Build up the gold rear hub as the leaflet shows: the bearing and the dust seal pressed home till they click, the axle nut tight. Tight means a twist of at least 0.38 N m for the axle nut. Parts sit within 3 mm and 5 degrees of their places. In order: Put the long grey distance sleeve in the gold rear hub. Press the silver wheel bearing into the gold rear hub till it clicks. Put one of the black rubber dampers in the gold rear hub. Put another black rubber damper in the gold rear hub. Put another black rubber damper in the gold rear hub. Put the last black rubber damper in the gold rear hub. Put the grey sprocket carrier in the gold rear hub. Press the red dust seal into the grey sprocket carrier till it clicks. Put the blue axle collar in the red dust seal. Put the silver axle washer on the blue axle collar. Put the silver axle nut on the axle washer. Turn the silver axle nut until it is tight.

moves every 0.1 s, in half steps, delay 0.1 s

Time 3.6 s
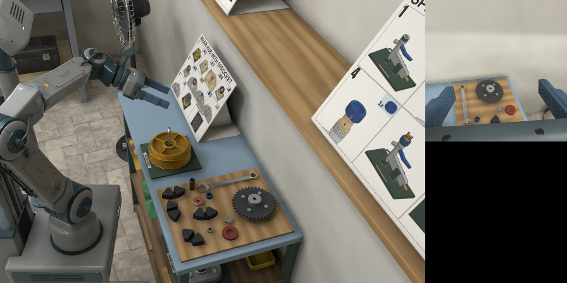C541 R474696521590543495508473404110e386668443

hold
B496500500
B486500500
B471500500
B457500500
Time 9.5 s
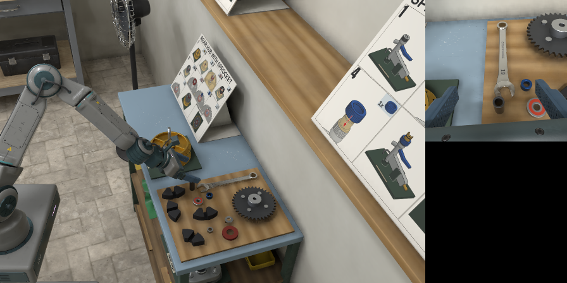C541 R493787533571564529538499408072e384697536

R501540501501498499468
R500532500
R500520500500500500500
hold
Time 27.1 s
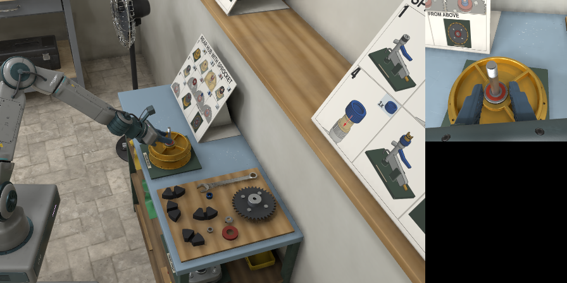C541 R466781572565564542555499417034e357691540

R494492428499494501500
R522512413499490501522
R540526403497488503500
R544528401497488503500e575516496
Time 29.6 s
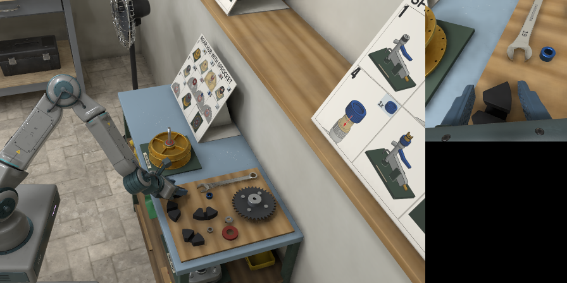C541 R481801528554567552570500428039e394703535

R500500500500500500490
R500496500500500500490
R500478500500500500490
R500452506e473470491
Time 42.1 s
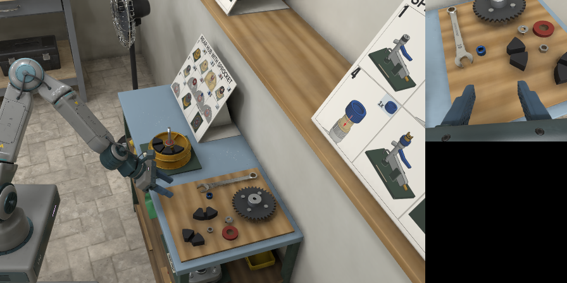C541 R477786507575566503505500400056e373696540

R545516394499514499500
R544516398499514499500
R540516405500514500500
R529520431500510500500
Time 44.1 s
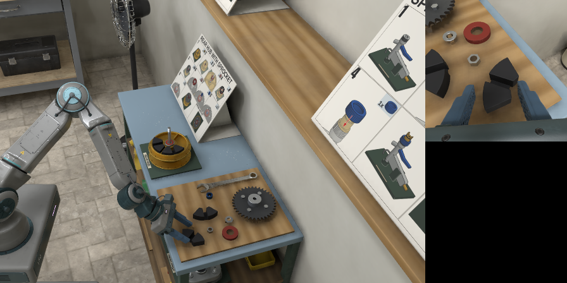C541 R491801478575565492490500400047e399713539

R500500500500500500460
R500500500500500500490
R500488503500498500490
R497468506500498500490
R492450526501494499500
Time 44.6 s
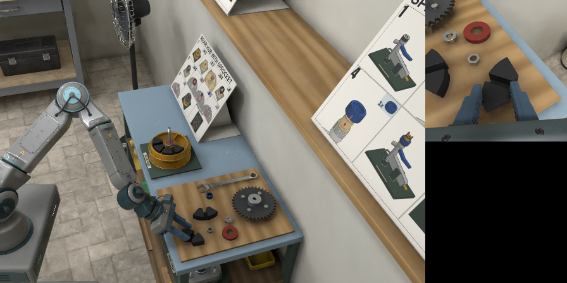C541 R491799478575566493491500400036e398710538

R483442556501488499500
R476446587500480500500
R473452601499476501500
R472456605500474500500
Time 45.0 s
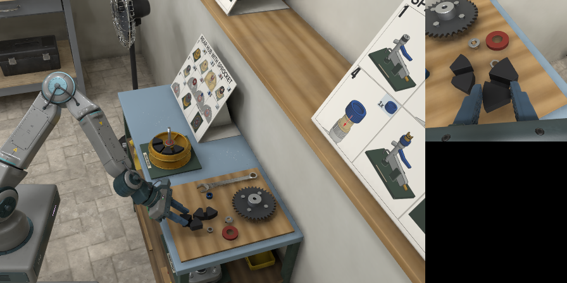C541 R487788491576565500501500400036e385699538

R472458608501474501500e429458496
R471458610501474501500e430460492
R472458608500476500500e434460485
R471460607501476499500
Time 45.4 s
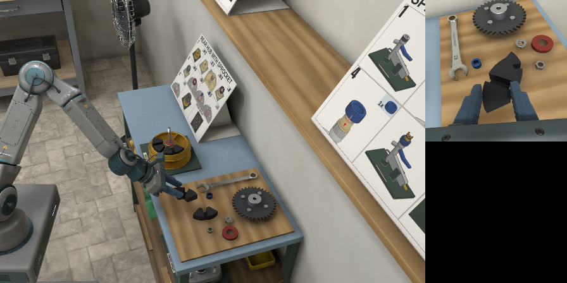C541 R482780513574566514519500402036e370690536

R471460607500474500500
R469460608500474500500
R471458607500474500500
R469458608500474500500e467470471
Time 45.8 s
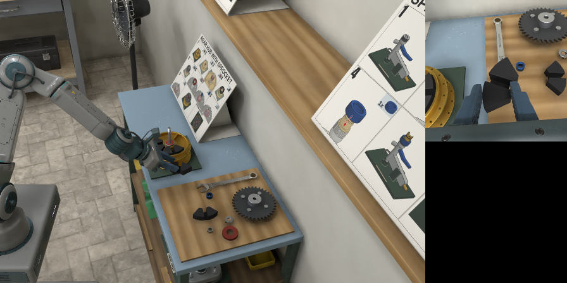C541 R476771535571565527536500407036e361683530

R471456607500474500500e474474472
R469458608500476500500
R471458607503476500500
R469460608503474500500
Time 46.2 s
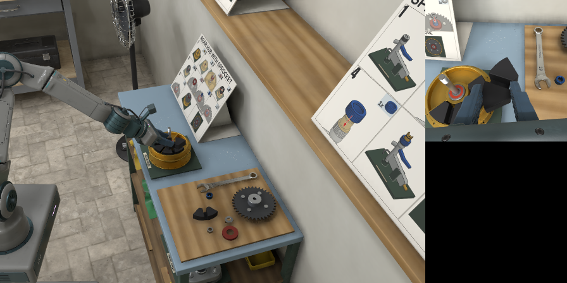C541 R470763557565566539552500414036e356678524

R469464608500474500500e490500499
R469488603500474500500e494514521
R473530593500478500500
R482570566501484499500
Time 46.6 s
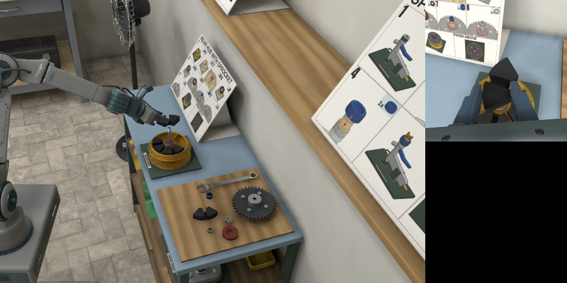C541 R463759579557566550566500425036e355680528

R491594536
R496588510e506556561
R500568500500500500500e501548551
R500540500
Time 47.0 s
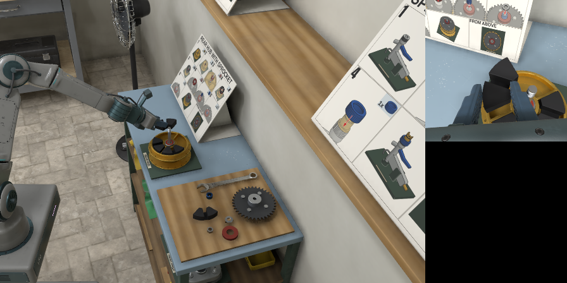C541 R462776585554565553570500428036e357690539

R500518497
hold
hold
hold
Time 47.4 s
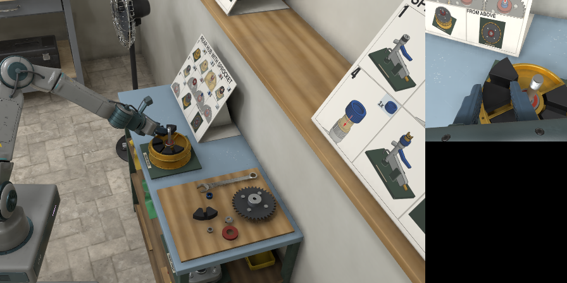C541 R462780585554565553570500428036e357692541

R501508499
R503518500
R503526500
R500526500
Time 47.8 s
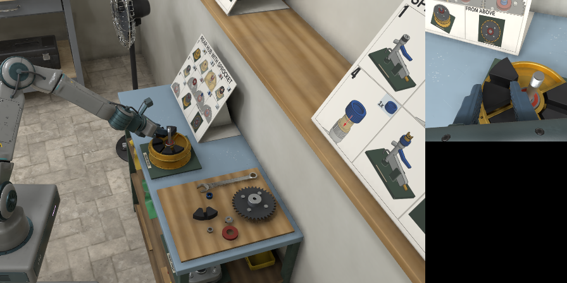C541 R462783585554565553570500428036e358694543

R499524499
R500522500
R500514500
hold
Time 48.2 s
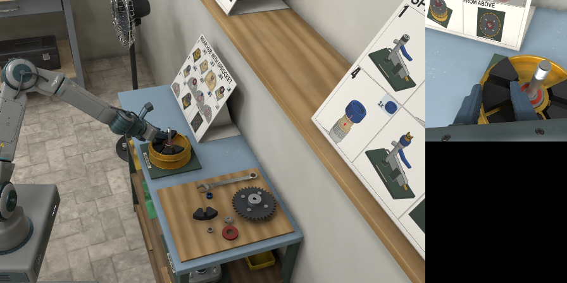C541 R462787585554565553570500428036e358697546

hold
hold
R500500500500500500514
R500500500500500500507
hold
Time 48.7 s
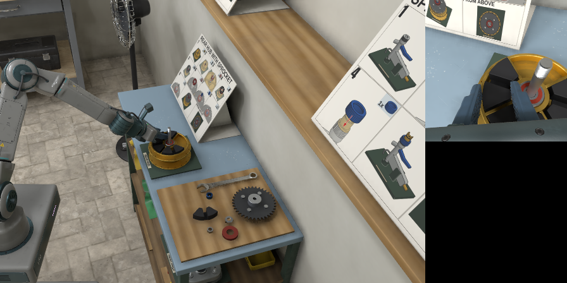C541 R462787585554565553570500428050e358697546

hold
hold
hold
R493480493
R485460483
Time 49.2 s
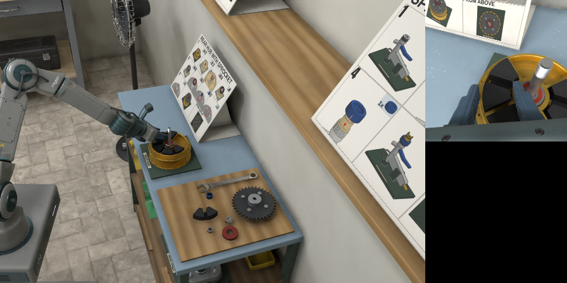C541 R462786585554565553570500428043e357696545

R472442471
R466440460500502500500
R482446458500506500500
R507458455500512500512
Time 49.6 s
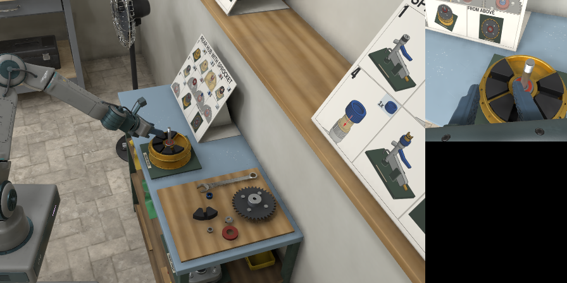C541 R456774578556565552568500427043e352685535

R536488438500522500500e503492489
R551512416500532500500e510512512
R557524402500538500500e516524526
R559524399500538500500
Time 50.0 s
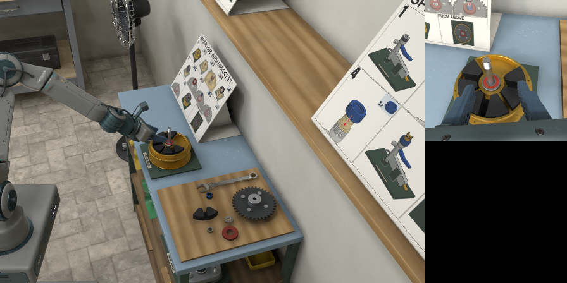C541 R465774563565565540553500415055e354685535

R559526396499538499500
R561526398499540499500
R559526399501540499500
R558524398501538499500
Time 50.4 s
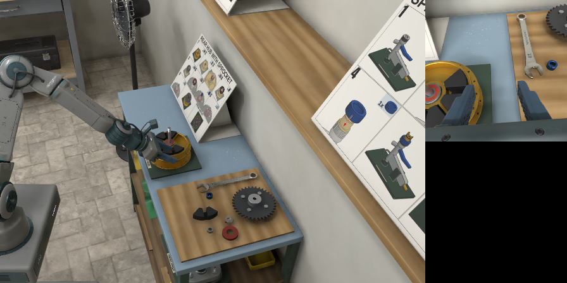C541 R477780542573564521528500404055e362691540

R556524397500538497500
R556524397499538499500
R555526398500538500500
R556526397500538500500
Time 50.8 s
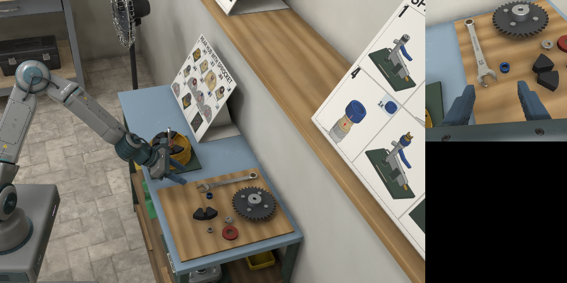C541 R489785521577564501501500400055e373697542

R555524401501538499500
R548524411500534497500
R534526435499524499500
R517528464500514500500
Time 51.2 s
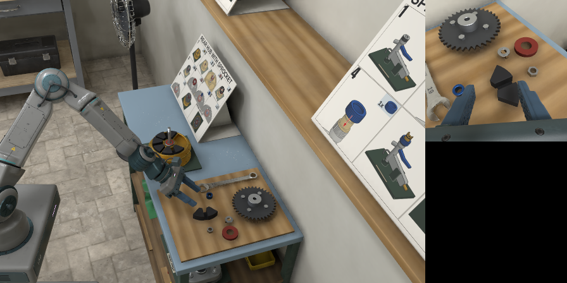C541 R498791503575563483478500402055e386703541

R507518487500506500500
hold
hold
hold
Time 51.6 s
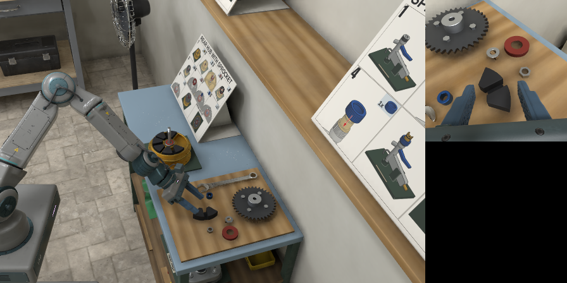C541 R499793501575563481476500403055e388706541

R506516497
R510532495
R510540495500502500500
R506534500
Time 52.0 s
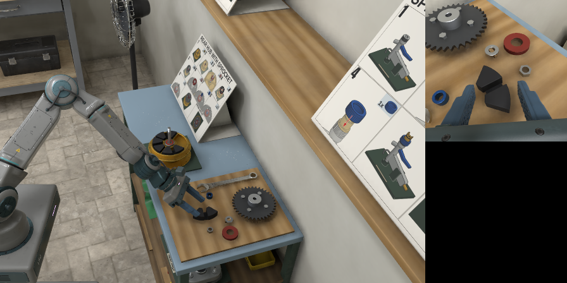C541 R500798500575564481475500403055e390711543

R501520501
R500508500
hold
hold
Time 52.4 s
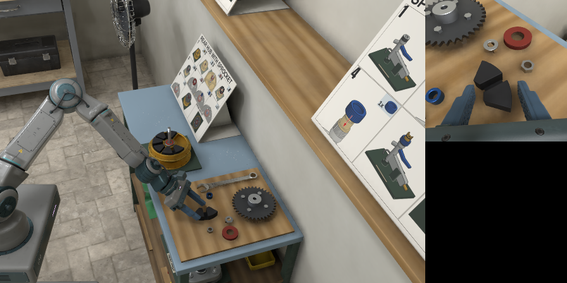C541 R501801500575563481475500403055e391714545

R500500500500500500460
R500500500500500500460
R500500500500500500460
hold
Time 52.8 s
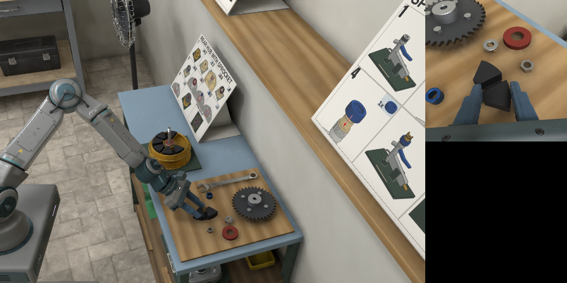C541 R501801500575563481475500403036e391714545

R500496500
R499476501500498500500
R499454504500496500500
R496432518500486500500
R493426537500476500500
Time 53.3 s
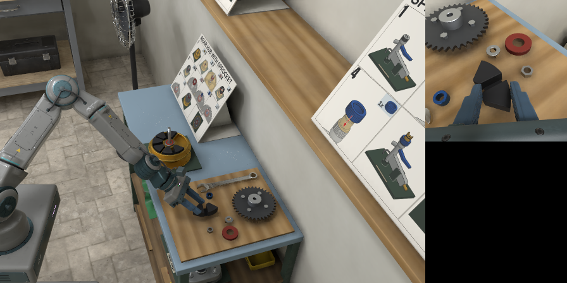C541 R500793502576563484479500402036e388706541

R489444553500466500500
R488470560500462500500
R489486564500460500500
R488488565500460500500
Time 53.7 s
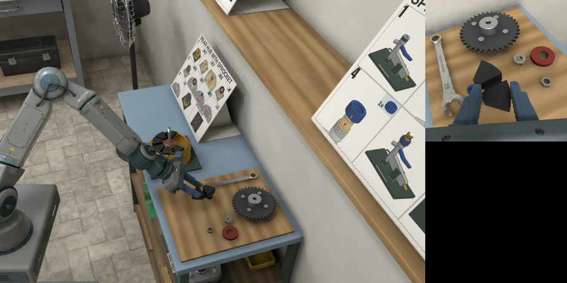C541 R498785514577564503504500400036e383699538

R485488563500458500500
R483488564500458500500
R483488564500458500500e497494494
R483488564500460500500
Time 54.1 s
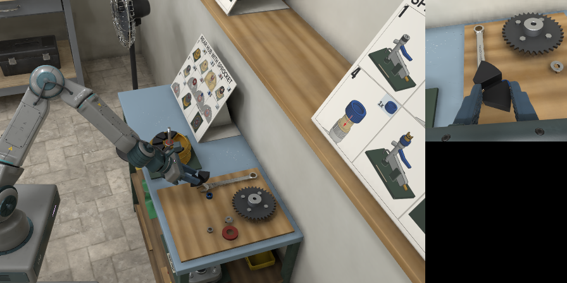C541 R495782527573563525533500406036e382697537

R485490563500460500500
R485488563500458500500
R483488564500458500500
R482488563500458500500
